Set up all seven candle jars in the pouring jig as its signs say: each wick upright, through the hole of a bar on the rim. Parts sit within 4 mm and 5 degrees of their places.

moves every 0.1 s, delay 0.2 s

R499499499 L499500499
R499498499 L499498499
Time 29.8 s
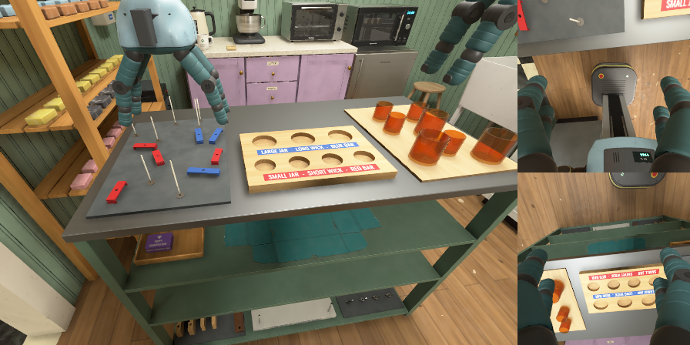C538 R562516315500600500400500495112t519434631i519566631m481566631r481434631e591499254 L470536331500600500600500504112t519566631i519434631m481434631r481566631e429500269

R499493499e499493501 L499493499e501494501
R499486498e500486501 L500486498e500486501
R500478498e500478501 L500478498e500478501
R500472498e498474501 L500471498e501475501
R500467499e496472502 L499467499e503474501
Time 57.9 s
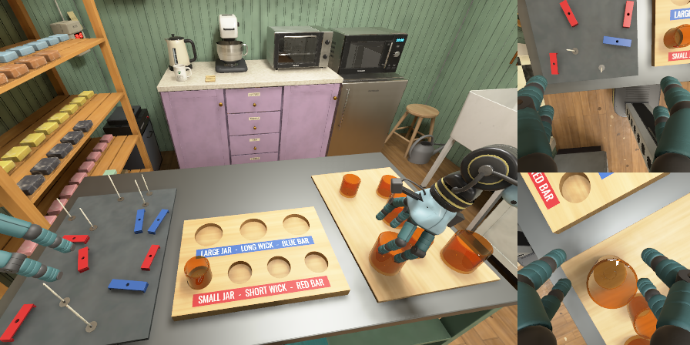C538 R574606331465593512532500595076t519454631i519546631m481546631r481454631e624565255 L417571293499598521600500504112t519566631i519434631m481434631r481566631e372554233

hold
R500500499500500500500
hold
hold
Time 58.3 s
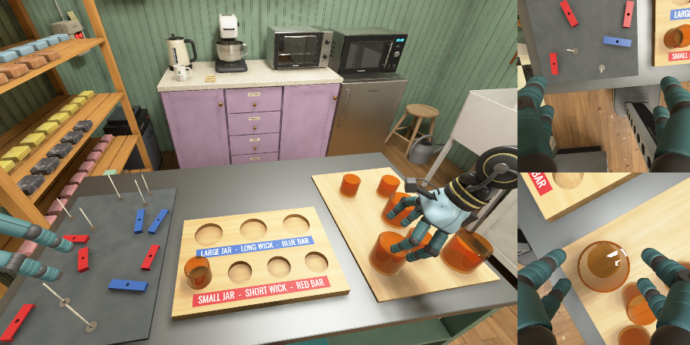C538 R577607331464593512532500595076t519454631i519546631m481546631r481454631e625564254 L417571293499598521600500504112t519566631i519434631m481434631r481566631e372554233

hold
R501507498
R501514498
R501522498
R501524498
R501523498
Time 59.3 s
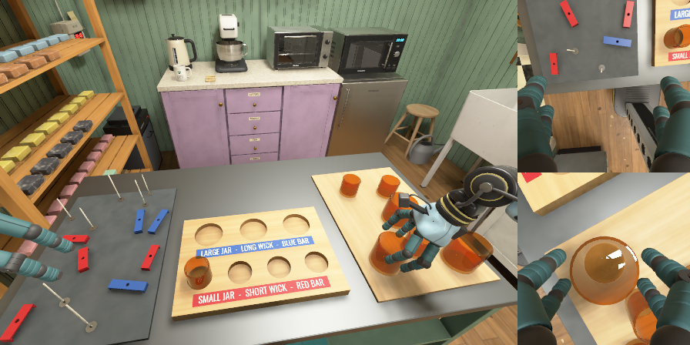C538 R577618331464593512532500595076t519454631i519546631m481546631r481454631e624565253 L417571293499598521600500504112t519566631i519434631m481434631r481566631e372554233

hold
Rt500507500i500494500m500493500r500506500
Rt500504500i500496500m500495500r500505500
Rt500513500i500480499m500480499r500520499
Rt500505500i500495500m500494500r500505500
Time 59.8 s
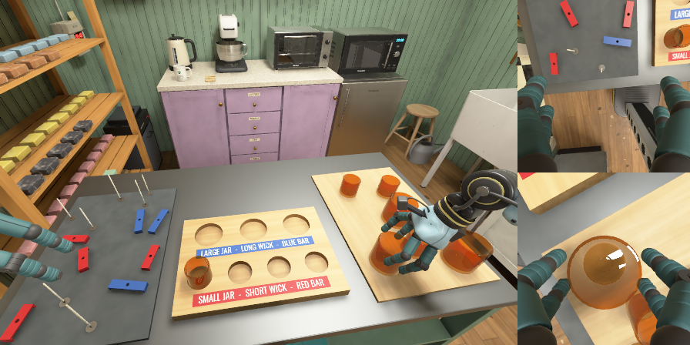C538 R578618331464593512532500595071t519457631i519544631m481544631r481456631e625565253 L417571293499598521600500504112t519566631i519434631m481434631r481566631e372554233

Rt500505500i500501500m500500501r500501500
Rt500511499i500484498m500484498r500517498
Rt500522495i500465491m500466491r500534491
R500500499t500530491i500452482m500453481r500545482
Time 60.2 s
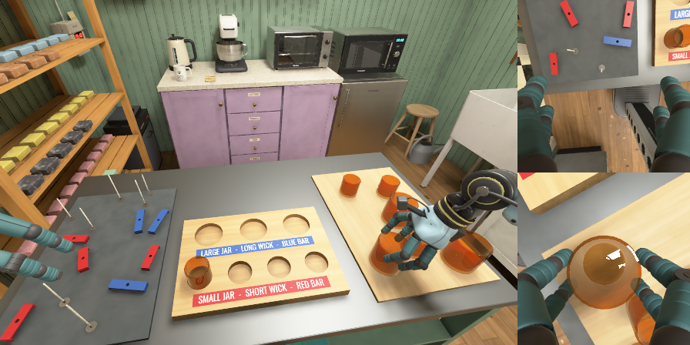C538 R578618331464593512532500595060t519463631i519539631m481538631r481463631e625565253 L417571293499598521600500504112t519566631i519434631m481434631r481566631e372554233

R499498499t500527493i500456485m500456484r500542485
R496490500t499523495i500461488m500462488r500537488
R489481501t499520496i500466491m500466491r500532491
R473476504t499517497i500470493m500470493r500528493
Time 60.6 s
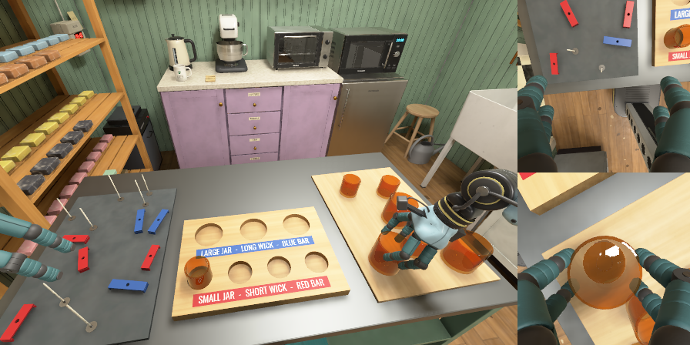C538 R577617331465593512532500595057t519465630i519538631m481537631r481465631e624565253 L417571293499598521600500504112t519566631i519434631m481434631r481566631e372554233

R456477506t500516498i500472494m500472494r500526494
R441484508500501500500t500515497i500473494m500473494r500525494
R433490510
R430495510500501500500
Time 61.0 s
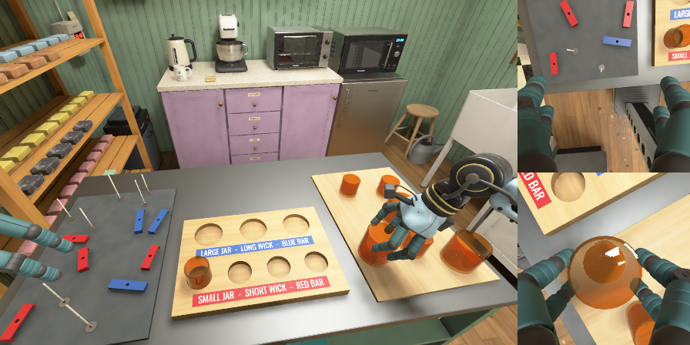C538 R564610333465593512532500595058t519464631i519538631m481537631r481465631e621571261 L417571293499598521600500504112t519566631i519434631m481434631r481566631e372554233

R430496510
R430497510i500472494m500472494r500526494
R430497510500501500500
R430498510
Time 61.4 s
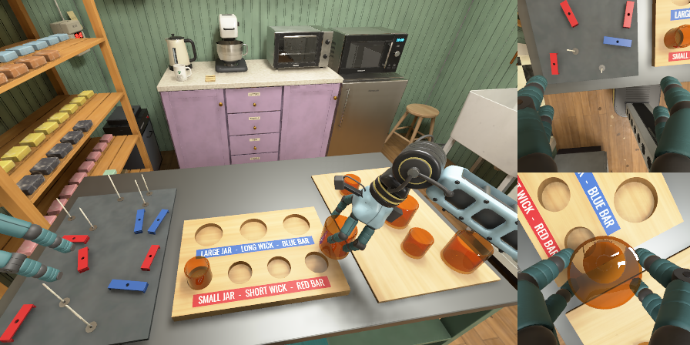C538 R540609337465593512533500594058t519464630i519538631m481537631r481465631e609579276 L417571293499598521600500504112t519566631i519434631m481434631r481566631e372554232

R430498510
R430498510501500500500
R431497510501501500500
R431498510
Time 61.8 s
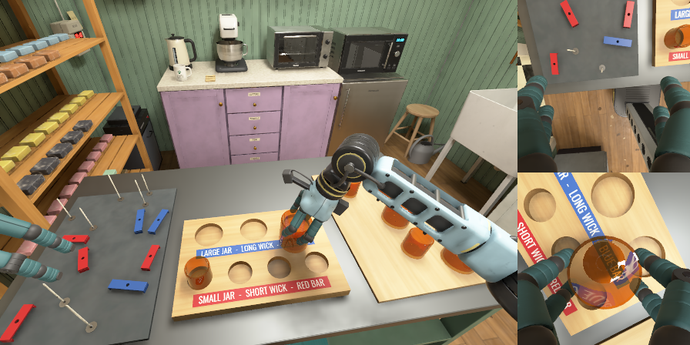C538 R516609341466593511534501594058t519464630i519538631m481537631r481464631e592582290 L417571293499598521600500504112t519566631i519434631m481434631r481566631e372554232

R431498510
R431498510
R433498510501501500500
R438500509t499516498i501471494m501471493r501527494
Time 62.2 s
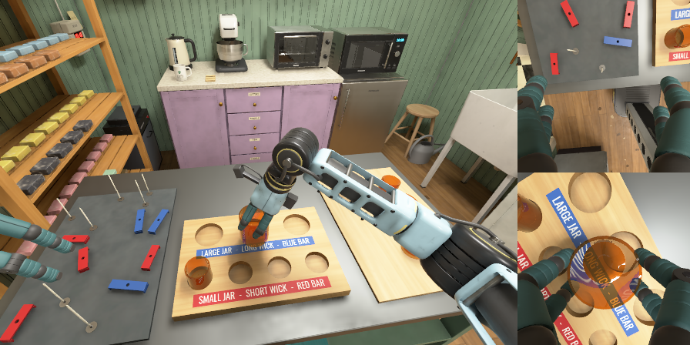C538 R491608345467594512535500594058t519464630i519538631m481537631r481464631e572580299 L417571293499598521600500504112t519566631i519434631m481434631r481566631e372554232

R445502508
R458505506
R472508504
R486506502
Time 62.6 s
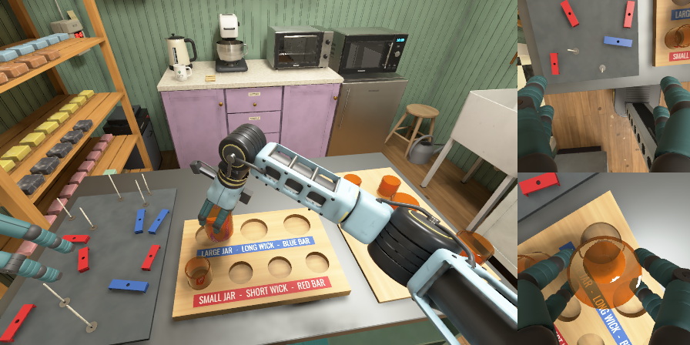C538 R471609348468594512535500594058t519464631i519537631m481537631r481464631e553575302 L417571293499598521600500504112t519566631i519434631m481434631r481566631e373554232

hold
hold
Ri501472494m501472494r501527494
hold
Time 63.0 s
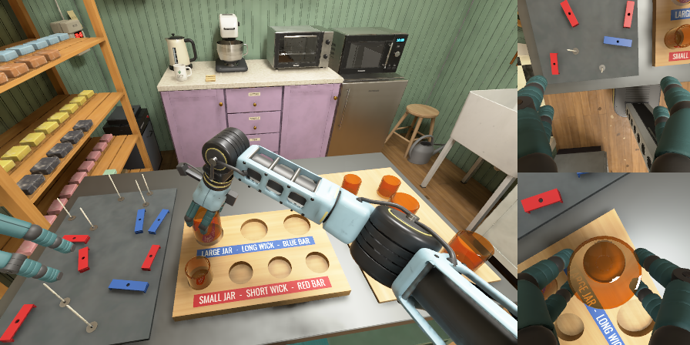C538 R467611348467594513535500594058t519464631i519537631m481537631r481464631e549575301 L417571293499598521600500504112t519566631i519434631m481434631r481566631e372554232

hold
hold
hold
R502499500
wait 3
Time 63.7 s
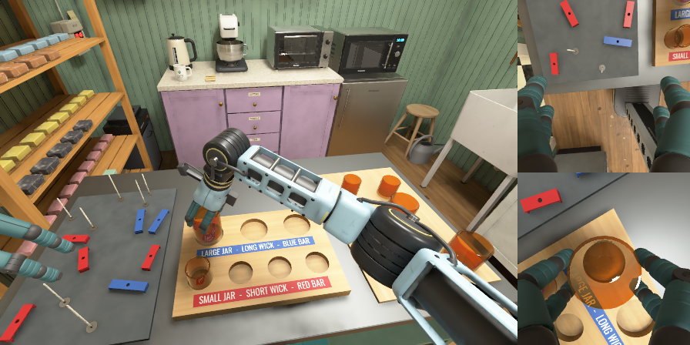C538 R467611349467594513535500594058t519464631i519537631m481537631r481464631e549575302 L417571293499598521600500504112t519566631i519434631m481434631r481566631e372554232

hold
R501501498
R502503498
R502504498
R502504498
R501505498
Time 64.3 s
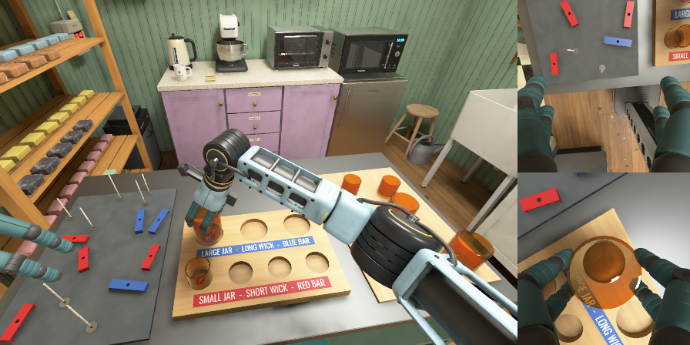C538 R467612349467594513535500594058t519464631i519537631m481537631r481464631e549575301 L417571293499598521600500504112t519566631i519434631m481434631r481566631e372554232

R501506498
R501506498
R502506499
R502506499
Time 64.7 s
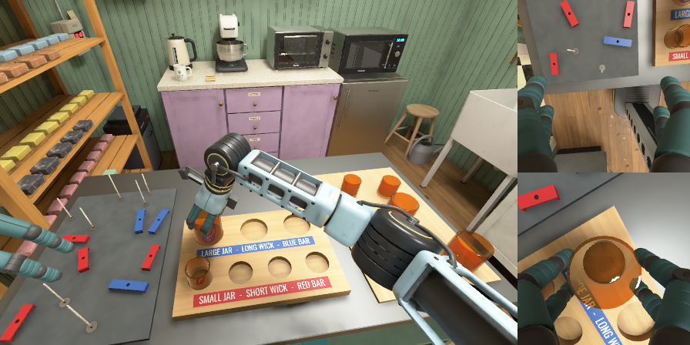C538 R467614348467594513535500594058t519464631i519537631m481537631r481464631e549576301 L417571293499598521600500504112t519566631i519434631m481434631r481566631e372554232

R502506499
R501505499
R501504499
hold
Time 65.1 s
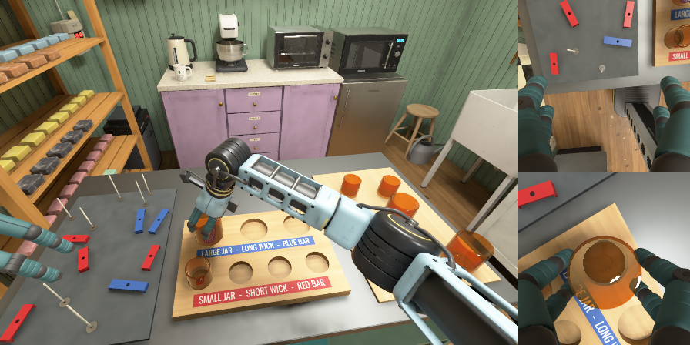C538 R467617348467594513535500594058t519464631i519537631m481537631r481464631e550578301 L417571293499598521600500504112t519566631i519434631m481434631r481566631e372554232

R501501498
hold
hold
R501499499
hold
